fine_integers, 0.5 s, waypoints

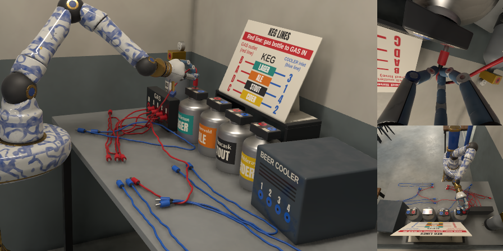R 733 42 1027, 94 26 -23, -21 95 22, 3, tips 0 -12 148, 5 4 147, -6 7 147. Base. Camera -203 -1610 1478, 46 82 -33, 88 -47 6
73302,4162,102733,-357,18212,3589,254,0,-1192,14826,457,434,14729,-612,737,14684,0,0,0

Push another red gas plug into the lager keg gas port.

73294,4051,101834,-354,18229,3589,0,0,-187,14425,-346,-260,14228,85,-62,14284,-2,0,0
